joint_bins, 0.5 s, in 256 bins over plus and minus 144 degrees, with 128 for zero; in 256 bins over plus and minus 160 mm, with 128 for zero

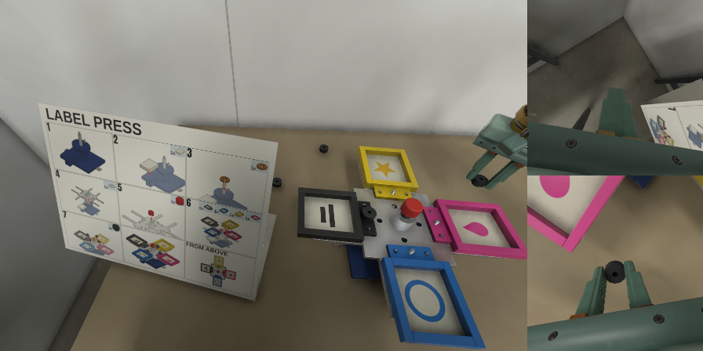R joints 94 66 -83 91 -129 111 -149, 510 -420 122, 1 -2 -100, 66 75 0, 24. L joints -42 61 74 139 114 -129 -73, 302 519 188, 30 30 -90, 71 -70 1, 0. Torso joints 281. Base. Head 4 49. Camera 167 5 493, 65 4 -76, 7 -100 0

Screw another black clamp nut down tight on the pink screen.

131 129 128 149 129 132 127 0 128 128 128 128 128 128 128 1 128 128 128 128 128 128
